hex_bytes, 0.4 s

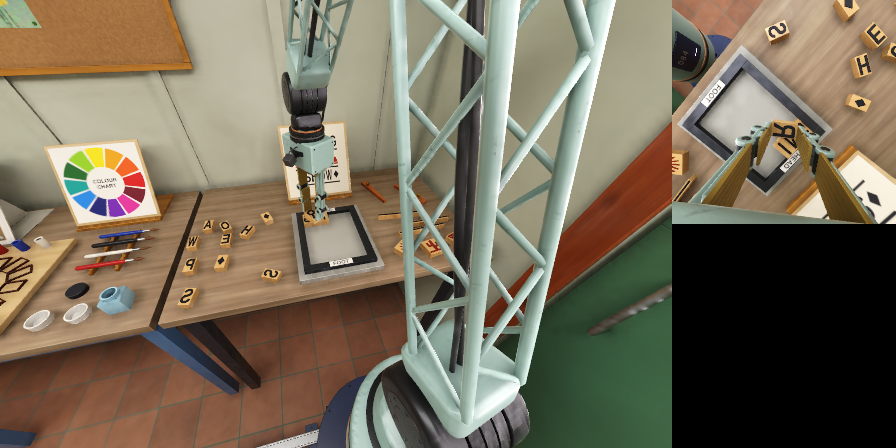R -76 471 580, -1 100 -1, -73 0 69, 49. Base. Head -29 43. Camera 584, 0 68 73, 100 0 0

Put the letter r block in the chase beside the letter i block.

5C17B98077ED804BB0C75800800800800800
